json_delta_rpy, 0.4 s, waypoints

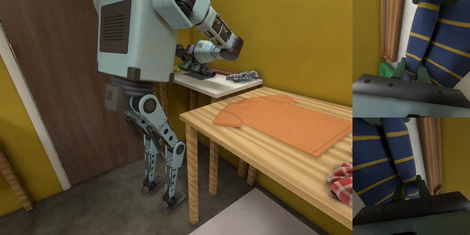R 477 -58 827, 67 -17 -72, 69 -20 69, 29. L 510 61 827, 66 -18 -73, -70 19 -69, 29. Base. Camera -597 -796 1127, 63 63 -44, 69 -73 -6

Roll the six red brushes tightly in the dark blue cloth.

{"right": {"position": {"x": -3.2, "y": 0.5, "z": -0.2}, "rotation": {"roll": -1.9, "pitch": -8.6, "yaw": 0.3}, "grip": 0.25}, "left": {"position": {"x": -3.4, "y": 1.6, "z": 1.0}, "rotation": {"roll": -1.9, "pitch": -8.6, "yaw": 0.1}, "grip": 0.26}}
